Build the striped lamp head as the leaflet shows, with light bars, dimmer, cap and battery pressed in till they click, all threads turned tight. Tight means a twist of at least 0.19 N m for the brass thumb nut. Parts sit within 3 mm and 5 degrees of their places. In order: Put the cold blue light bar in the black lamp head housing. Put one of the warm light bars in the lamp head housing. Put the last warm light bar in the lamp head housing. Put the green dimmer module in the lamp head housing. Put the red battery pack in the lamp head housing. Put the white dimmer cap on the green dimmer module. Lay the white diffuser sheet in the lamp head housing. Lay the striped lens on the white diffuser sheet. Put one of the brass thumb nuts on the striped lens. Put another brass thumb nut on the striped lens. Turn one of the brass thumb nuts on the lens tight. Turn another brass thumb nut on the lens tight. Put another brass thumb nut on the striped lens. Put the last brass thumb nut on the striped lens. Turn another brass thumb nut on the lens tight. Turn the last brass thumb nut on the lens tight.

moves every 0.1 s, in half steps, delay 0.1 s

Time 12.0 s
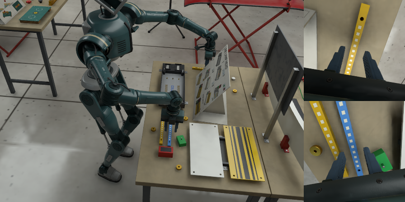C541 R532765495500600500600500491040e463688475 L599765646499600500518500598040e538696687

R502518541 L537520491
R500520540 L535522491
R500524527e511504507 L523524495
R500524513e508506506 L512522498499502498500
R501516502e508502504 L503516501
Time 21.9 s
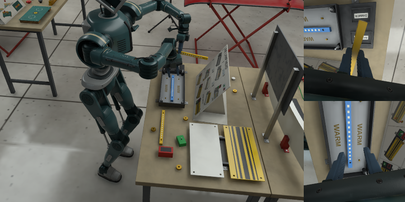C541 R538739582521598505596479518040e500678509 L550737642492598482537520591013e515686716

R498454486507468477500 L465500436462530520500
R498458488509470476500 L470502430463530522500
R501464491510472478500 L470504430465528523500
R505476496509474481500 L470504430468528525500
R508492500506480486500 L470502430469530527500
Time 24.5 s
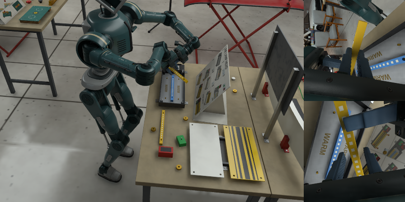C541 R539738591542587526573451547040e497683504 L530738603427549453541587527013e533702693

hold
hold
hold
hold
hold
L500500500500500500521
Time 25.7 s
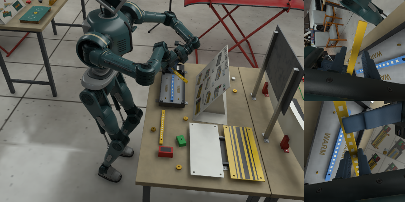C541 R539738591542587526573451547015e497683504 L530738603427549453541587527034e533702693

L521486514
L529480526503500495500
L531482538507500489500
R497504497497506505500 L519492555514496479500
R492510494492518513500e513488521 L504508572523492466500
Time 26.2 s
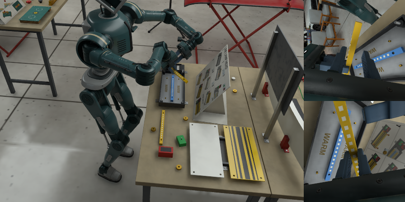C541 R539739591542587525573451547015e497683504 L536735610430555455546583530034e532699695

R487514493490526520500e518488530 L490518583530490457500
R486518494490530522500 L487522586534490456500
R485520492490530522500 L489522585535490458500
R485516492493530523500 L490518589536492455500
R483516493495530523500 L490516589537492457500
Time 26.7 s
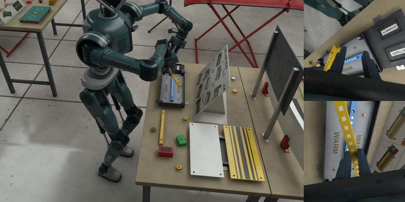C541 R536743589529595508590470530015e501682511 L535739632462588471569548555034e520689712

R482516495495528523500 L490514589537490457500
R484516495497528524500 L490514583536490461500
R484516497499530523500 L493512569530492470500
R486516496499530523500 L494506548521496479500
R487516498500526521500 L496502522
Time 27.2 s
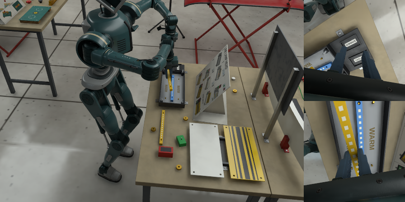C541 R531747587509600500600491503015e503684515 L532743653498600498573503568034e505683723

R489518499501518516500 L499502504504500499500
R493524498500510508500
R497522499
R499512498
L500498500
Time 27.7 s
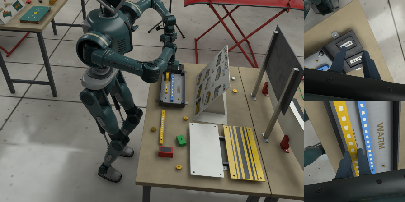C541 R529752587499600500600501492015e503689517 L532743655500600501573500568034e503683724

R500500500
hold
R499512503
R499532503
R501548502
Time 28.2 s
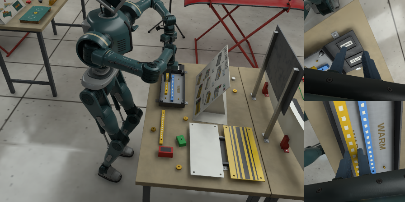C541 R529755587499600500600501492015e503689517 L532743655500600501573500568034e503683724

R500554500
R498546501
R498534501
R501524502
R500520500
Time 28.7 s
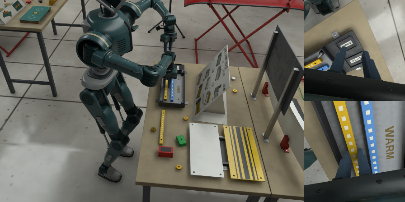C541 R529766587500600500600500492015e503696518 L532743655500600501573500568034e503683724

R500522500
R500526500
R500526500
R501528502
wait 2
R497512499
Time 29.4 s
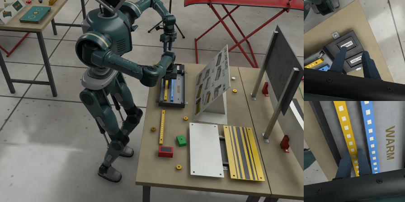C541 R529767587500600499600500492015e503696519 L532743655500600501573500568034e503683724

R497498497
R497494497
R497494497502500499510
hold
hold
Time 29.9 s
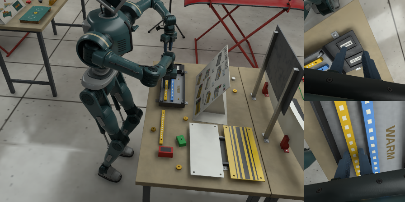C541 R529766587500600499600500492023e503696518 L532743655500600501573500568034e503683724

hold
R500496500
R498478501
R499454498500498500515
R499432484
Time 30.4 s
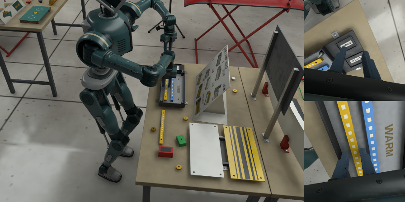C541 R529763587500600500600500492025e502695517 L532743655500600501573500568034e503683724

R498424461
R495448424
R491482392
R488500376
R489504371
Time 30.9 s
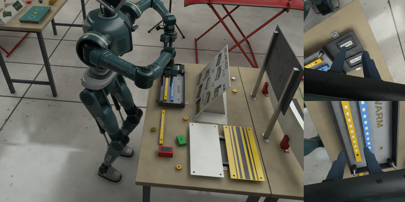C541 R527750568500600500600500493040e496687503 L532743655500600501573500568034e503683724

R489504373
R489504373
R489504373
R489504373
R488504376
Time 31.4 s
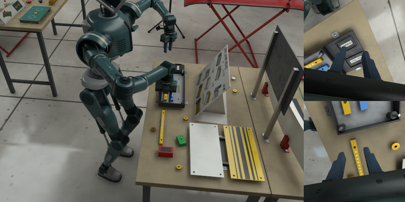C541 R524751534500600501600500493040e474686481 L532743655500600501573500568034e503683724

R488504376
R489506378e430490470
R492510387500498500500
R493530418
R496550453
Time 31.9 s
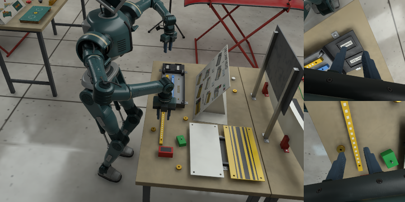C541 R521753502500600501600500493040e454684471 L532743655500600501573500568034e503683724

R498556480
R500548494
R500530500
hold
hold
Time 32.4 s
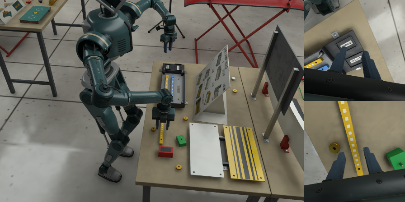C541 R521764498500600501600500494040e453688471 L532743655500600501573500568034e503683724

hold
R502506518500502500500
R503514535
R504518545498502501500
R503520543
R501524531
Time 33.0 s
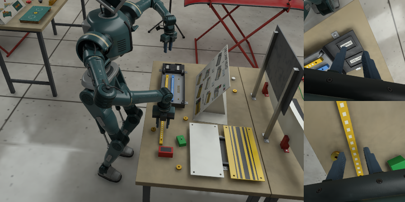C541 R521767504500600500600500492040e456690472 L532743655500600501573500568034e503683724

R500526513
R499516504
R500506500
hold
R500500500500500500460
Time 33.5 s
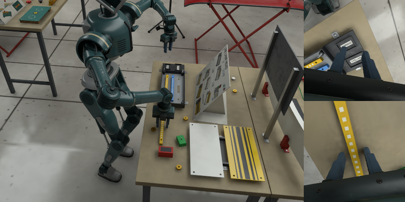C541 R521771508500600500600500492040e459692474 L532743655500600501573500568034e503683724

hold
hold
hold
hold
hold
